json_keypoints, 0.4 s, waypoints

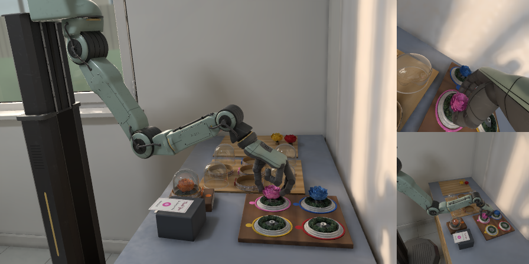R 731 -161 69, 0 0 -100, 98 -19 0, 49, tips 20 19 149, 31 88 150, 8 88 150, -13 50 71. Base. Camera 750 -1186 550, -22 94 -27, 97 21 -8
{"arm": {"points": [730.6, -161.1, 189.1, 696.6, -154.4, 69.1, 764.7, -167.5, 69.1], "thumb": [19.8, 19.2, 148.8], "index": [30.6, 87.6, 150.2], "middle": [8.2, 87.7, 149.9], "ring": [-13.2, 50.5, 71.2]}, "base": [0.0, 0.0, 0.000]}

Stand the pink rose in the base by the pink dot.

{"arm": {"points": [730.6, -161.0, 190.3, 697.0, -154.4, 70.2, 764.6, -167.4, 70.3], "thumb": [20.2, 19.3, 148.7], "index": [30.6, 88.8, 150.3], "middle": [8.2, 87.9, 149.0], "ring": [-13.2, 49.5, 72.0]}, "base": [0.1, 0.0, 0.001]}
